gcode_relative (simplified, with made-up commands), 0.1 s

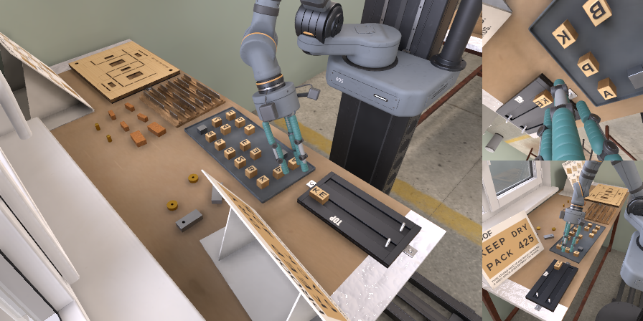R 439 64 869, 2 47 -88, -3 -88 -47, 42. Base. Camera 948 442 1474, -48 -55 -69, -74 68 -3

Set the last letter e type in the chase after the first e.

G91 G1 X-0.5 Y-21.9 Z-0.1 A0.1 B-0.2 C-0.5 S41.8
